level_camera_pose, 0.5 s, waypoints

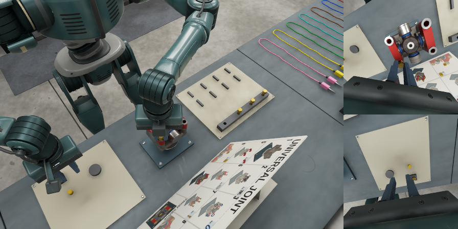R -270 599 209, 0 100 -1, -78 0 -63, 27. L -26 563 303, 1 100 1, 100 -1 2, 15. Base. Camera 716, 1 83 55, 100 -1 0
R432650302500600499422500437027 L494641326501600501600499502015 B500500500

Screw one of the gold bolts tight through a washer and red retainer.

L494641326501600501600499501030
